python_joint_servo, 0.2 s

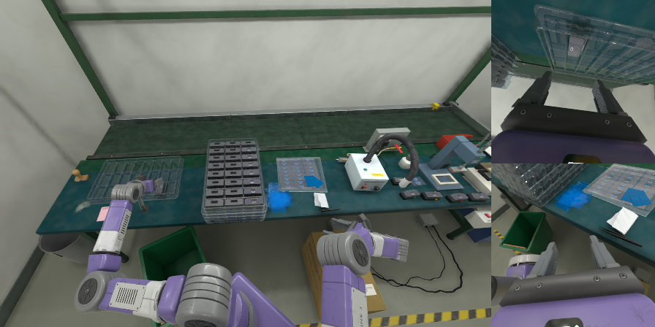R joints -35 92 -71 83 114 96 41, 534 23 96, 3 82 -57, 100 -4 0, 62. L joints 129 95 112 94 -113 51 5, 166 761 132, 52 53 -67, -71 70 0, 79. Torso joints 222. Camera 29 51 909, 50 44 -75, 66 -75 0
right.servo_j([-0.605, 1.611, -1.235, 1.441, 1.987, 1.683, 0.708])
right.gripper.move(0.062)
left.servo_j([2.258, 1.650, 1.950, 1.636, -1.972, 0.898, 0.083])
left.gripper.move(0.079)
torso.move(0.222)

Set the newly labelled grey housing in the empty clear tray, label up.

left.servo_j([2.259, 1.678, 2.079, 1.691, -1.976, 1.035, 0.067])
left.gripper.move(0.083)
